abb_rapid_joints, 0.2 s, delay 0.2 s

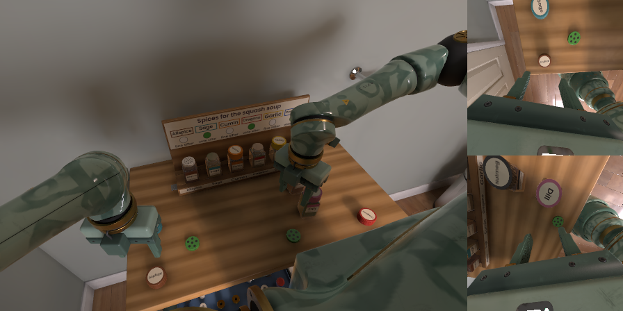R joints 101 16 -108 113 -116 86 -49, 363 -24 134, 0 1 -100, -87 -49 -1, 52. L joints 81 83 -84 136 115 -103 68, 315 337 155, 0 0 -100, -29 -96 0, 58. Torso joints 375. Base. Camera 60 209 609, 70 -19 -69, -28 -96 -2
T_ROB_R: MoveAbsJ [101.1,16.2,-107.8,112.6,-116.3,86.3,-49.0], vmax, fine, tool0;
T_ROB_R: g_MoveTo 52.0;
T_ROB_L: MoveAbsJ [80.7,82.8,-84.2,135.5,114.9,-103.3,68.3], vmax, fine, tool0;
T_ROB_L: g_MoveTo 58.4;
Set_torso [374.9];
Set_base [0.0,0.0,0.0];

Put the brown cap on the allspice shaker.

T_ROB_R: MoveAbsJ [92.6,13.3,-114.1,116.0,-127.2,81.6,-37.2], vmax, fine, tool0;
T_ROB_L: MoveAbsJ [72.9,80.9,-88.3,132.9,101.0,-93.1,81.7], vmax, fine, tool0;
Set_base [0.1,0.0,0.0];
